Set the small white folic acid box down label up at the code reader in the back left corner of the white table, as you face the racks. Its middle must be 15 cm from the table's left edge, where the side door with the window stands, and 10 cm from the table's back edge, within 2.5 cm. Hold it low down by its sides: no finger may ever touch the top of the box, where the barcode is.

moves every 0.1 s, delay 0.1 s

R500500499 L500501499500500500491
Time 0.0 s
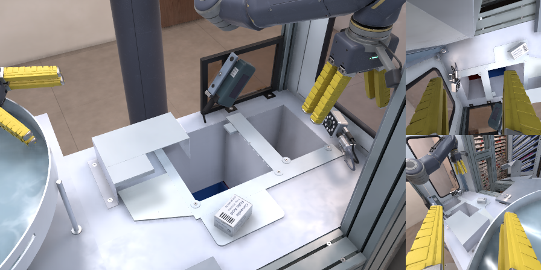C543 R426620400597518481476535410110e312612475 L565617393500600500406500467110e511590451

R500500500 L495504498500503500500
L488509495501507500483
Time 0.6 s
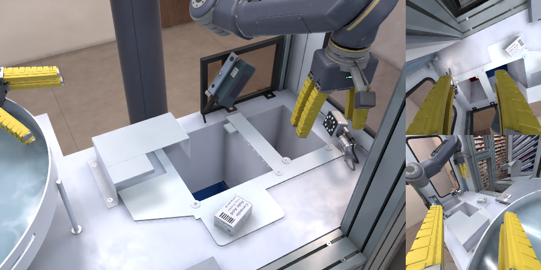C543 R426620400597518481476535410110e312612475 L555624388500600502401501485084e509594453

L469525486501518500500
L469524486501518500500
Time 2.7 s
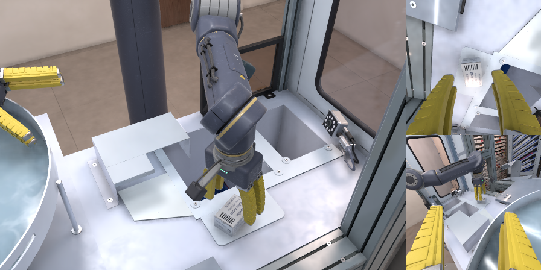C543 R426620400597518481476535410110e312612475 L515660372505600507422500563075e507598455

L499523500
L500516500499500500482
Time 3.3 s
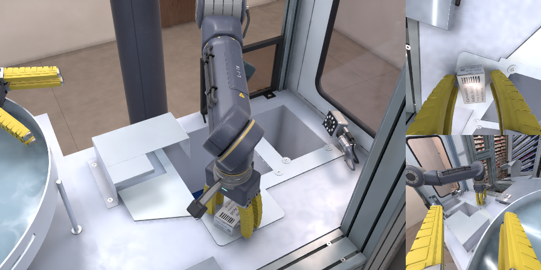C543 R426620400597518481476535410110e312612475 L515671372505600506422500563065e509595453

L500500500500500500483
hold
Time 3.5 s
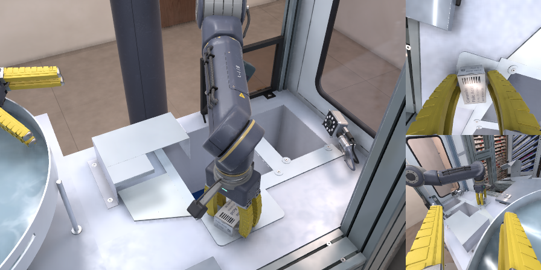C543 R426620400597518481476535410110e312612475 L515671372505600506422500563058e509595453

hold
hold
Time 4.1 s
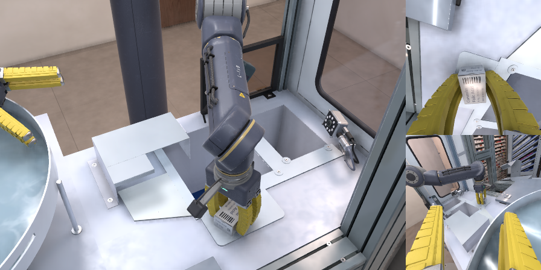C543 R426620400597518481476535410110e312612475 L515670372505600506422500563044e509596454

L500477500
L500481501
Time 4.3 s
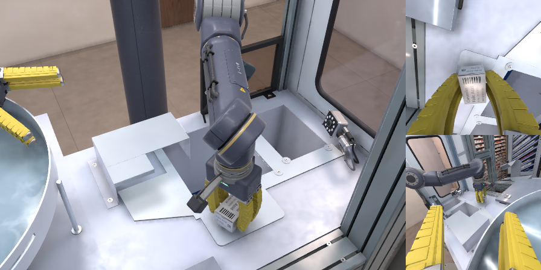C543 R426620400597518481476536410110e312612475 L515666372505600506422500563044e508598454

L500487500
L500493500
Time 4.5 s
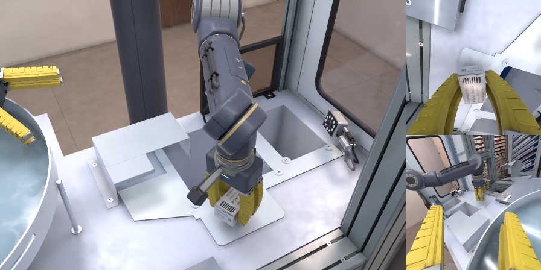C543 R426620400597518481476535410110e312612475 L515662372504600506422500563044e507599455

hold
hold
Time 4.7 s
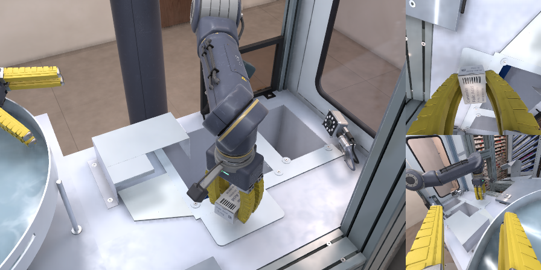C543 R426620400597518481476536410110e312612475 L515660372504600506422500563044e507599455

hold
L506500501500496500500
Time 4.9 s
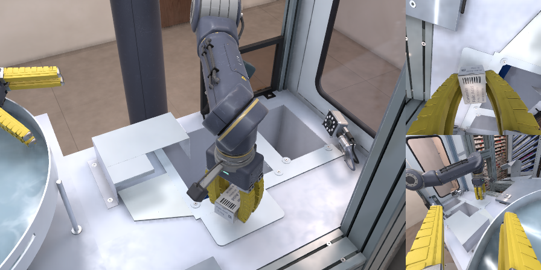C543 R426620400597518481476536410110e312612475 L515660372505600506422500563044e507599455

L515500503501492499500
L526501507501487499500
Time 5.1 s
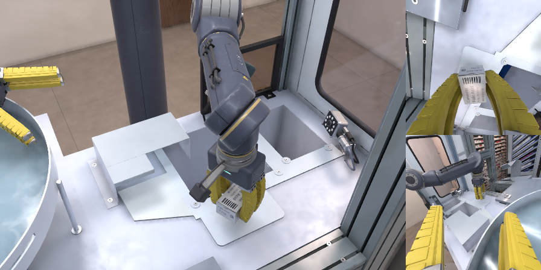C543 R426620400597518481476535410110e312612475 L516660373504600506420500560044e507599455

L534501510501484499500
L540502514501483500500
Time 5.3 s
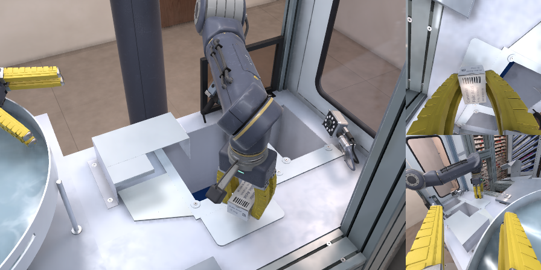C543 R426620400597518481476535410110e312612475 L522660374505600507414500551044e509599455

L541501516501483500500
L540502517500482500500
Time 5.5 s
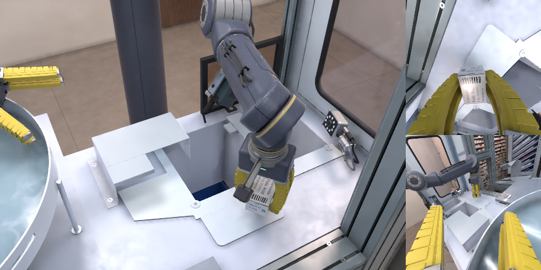C543 R426620400597518481476535410110e312612475 L531660377503600509408500540044e513602456

L540501517500482499500
L540502518500483499500e518512509
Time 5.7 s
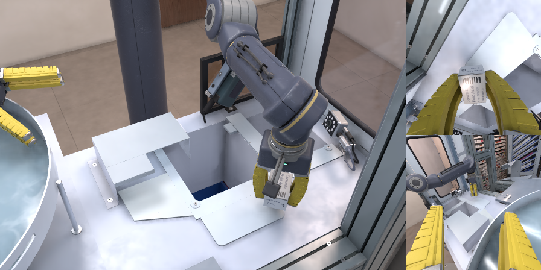C543 R426620400597518481476535410110e312612475 L540660381502600509404500527044e516605458

L540502518500483500500
L538503517500482500500
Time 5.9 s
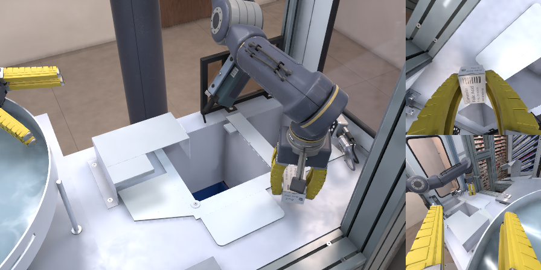C543 R426620400597518481476535410110e312612475 L549661384501600509401500515044e519608460

L536503516500482500500
L533505514500483500500
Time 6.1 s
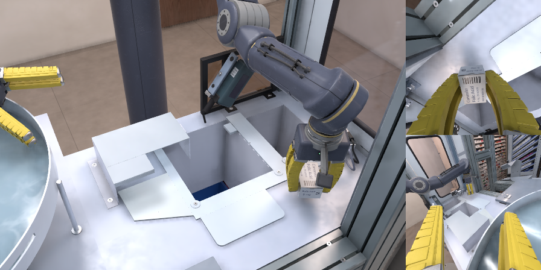C543 R426620400597518481476536410110e312612475 L557661388500600509400500501044e523610462

L529510512500484499500
L519516508500487499500
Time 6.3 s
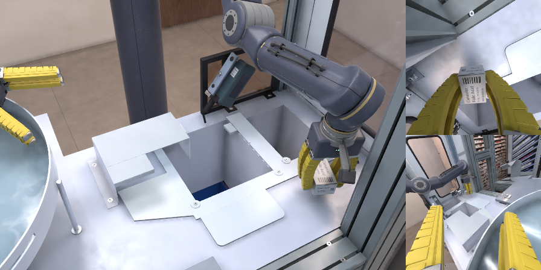C543 R426620400597518481476535410110e312612475 L564663391498600508401499488044e526610463

L510520504499492500500
L504519502499496500500
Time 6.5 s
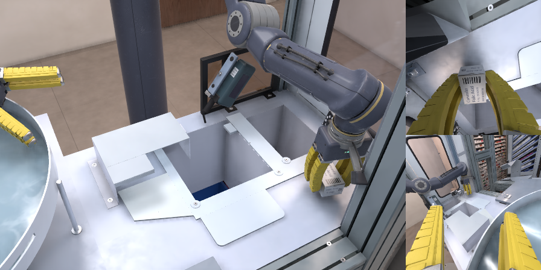C543 R426620400597518481476535410110e312612475 L567667392498600508402500480044e529611464

L502514501
L499508500
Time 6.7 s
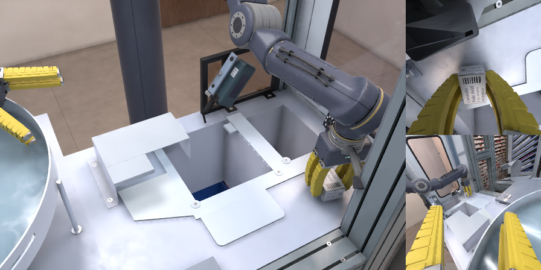C543 R426620400597518481476535410110e312612475 L568670393498600508403500477044e531612465

L499504499
hold
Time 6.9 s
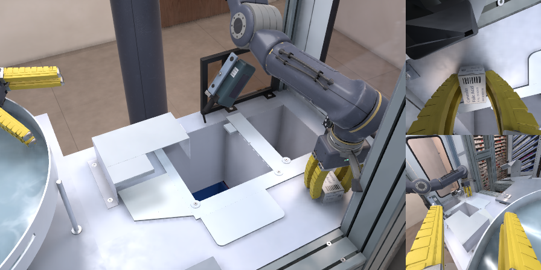C543 R426620400597518481476535410110e312612475 L568672393498600508403500478044e531613466

L500501500
hold
hold
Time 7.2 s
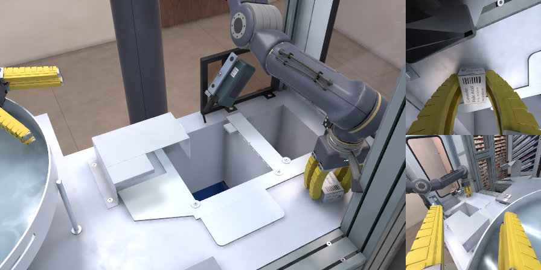C543 R426620400597518481476535410110e312612475 L568672392498600507403500478044e531613466

L500501500500500500531
hold
hold
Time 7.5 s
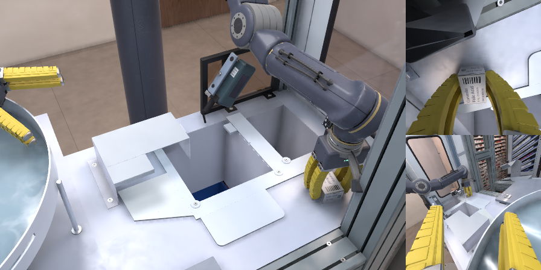C543 R426620400597518481476535410110e312612475 L568672392498600507403500478044e531613466

hold
hold
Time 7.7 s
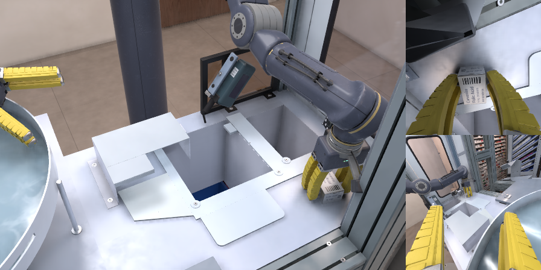C543 R426620400597518481476535410110e312612475 L568672392498600507403500478062e532613466

hold
L500500500
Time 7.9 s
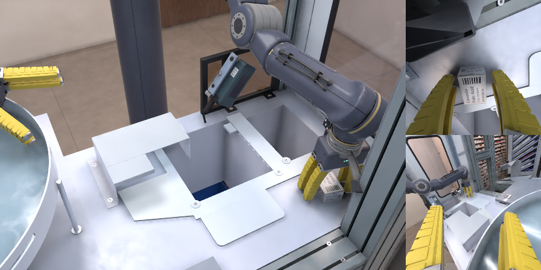C543 R426620400597518481476535410110e312612475 L568672392498600507403500478075e532613466

hold
L500495500
L500486500
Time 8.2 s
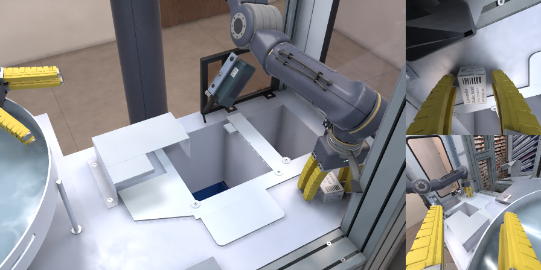C543 R426620400597518481476535410110e312612475 L568672392498600507403500478076e532613466

L500474500
L500464500
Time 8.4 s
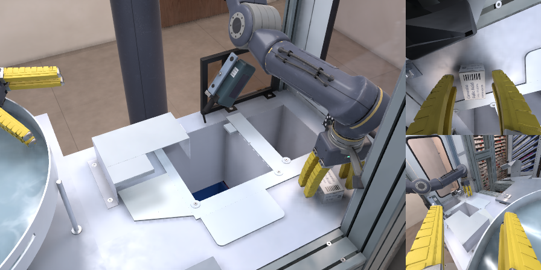C543 R426620400597518481476535410110e312612475 L568668392498600507403500478076e531613466

L500457499
L499456499
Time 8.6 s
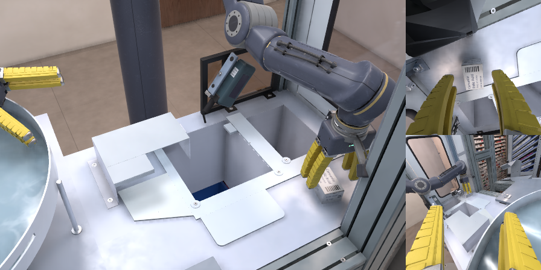C543 R426620400597518481476535410110e312612475 L568660392498600507403500478076e528611464

L500459500
L500467501
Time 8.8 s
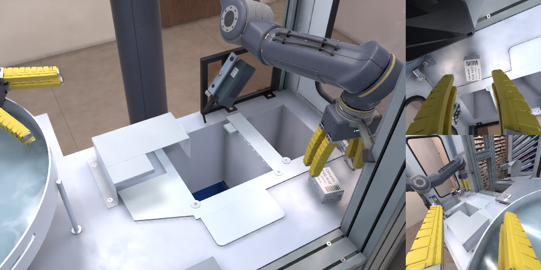C543 R426620400597518481476536410110e312612475 L567651392498600506403499478076e525608461

L501477500
L500490500
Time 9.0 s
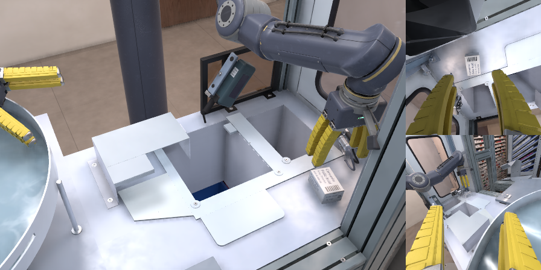C543 R426620400597518481476535410110e312612475 L568643392498600507403500478076e522604459

hold
L500500500
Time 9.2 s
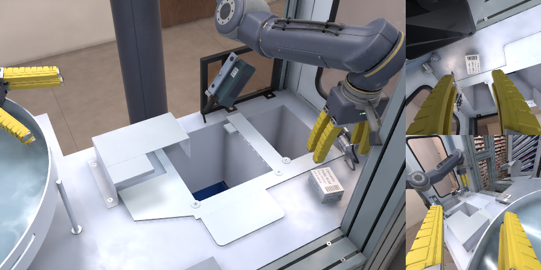C543 R426620400597518481476535410110e312612475 L568643392498600507403500478076e522603458

hold
hold
